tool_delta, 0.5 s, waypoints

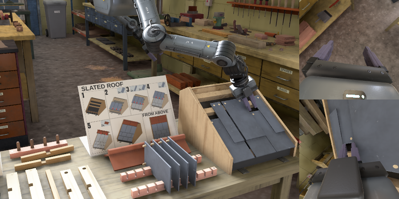R 428 498 1292, 48 86 18, -86 50 -9, 16. L 64 531 2349, 66 74 -12, -44 25 -86, 94. Base. Camera 671, 0 35 94, 100 -1 0

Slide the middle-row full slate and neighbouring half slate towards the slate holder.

R514545473495500498501 L500500500 B500500500
